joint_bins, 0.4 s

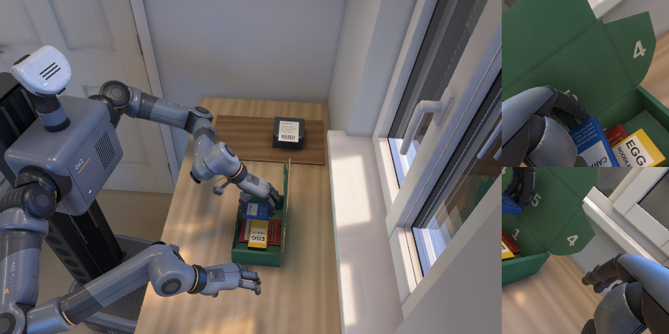R joints 28 70 -24 117 62 -52 20, 621 -235 959, 22 11 -97, 86 45 25, 94, tips 17 -8 123, 29 101 125, 6 102 124, -18 102 121. L joints 56 32 -48 105 30 -94 72, 624 25 950, 4 -7 -100, -99 -14 -3, 75, tips 17 1 124, 28 -90 124, 6 -91 125, -16 -87 121. Torso joints 578. Base. Camera 766 -642 1896, -16 65 -74, 97 24 0

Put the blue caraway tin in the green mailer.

128 128 128 128 129 128 128 248 128 128 128 128 128 128 128 128 128 128 128 128 129 122 123 119 124 134 130 161 128 128 128 128 128 128 128 128 128 128 128 128 128 128 128 128
